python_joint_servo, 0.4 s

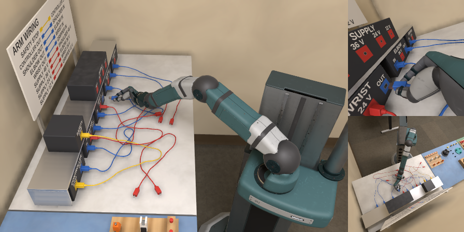R joints 107 66 67 -21 75, -147 -804 851, 36 -82 -44, -92 -38 -3, 3, tips 16 33 124, 16 57 126, 6 45 63. Torso joints 558. Base. Camera 828 -20 1814, -68 -32 -66, -44 90 1
arm.servo_j([1.866, 1.146, 1.170, -0.366, 1.308])
arm.gripper.move(0.003)
arm.move_thumb(0.016, 0.033, 0.124)
arm.move_index(0.016, 0.057, 0.126)
arm.move_middle(0.006, 0.045, 0.063)
torso.move(0.558)
base.move(0.000, 0.000, 0.000)

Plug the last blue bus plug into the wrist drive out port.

arm.servo_j([1.877, 1.215, 1.067, -0.335, 1.312])
arm.gripper.move(0.000)
arm.move_thumb(0.018, 0.064, 0.110)
arm.move_index(0.022, 0.027, 0.109)
arm.move_middle(0.006, 0.044, 0.064)
